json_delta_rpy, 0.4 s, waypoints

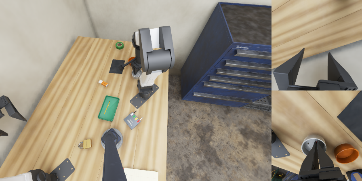R 205 -361 16, 0 -1 -100, 100 -4 0, 3. L 297 241 145, -1 -3 -100, -3 100 -3, 75. Camera -115 -46 626, 33 -33 -88, -71 -70 0

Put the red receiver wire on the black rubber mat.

{"right": {"position": {"x": -0.9, "y": 0.7, "z": 17.8}, "rotation": {"roll": 0.2, "pitch": 0.3, "yaw": 0.0}, "grip": 0.00}, "left": {"position": {"x": 0.1, "y": -0.1, "z": 0.0}}}
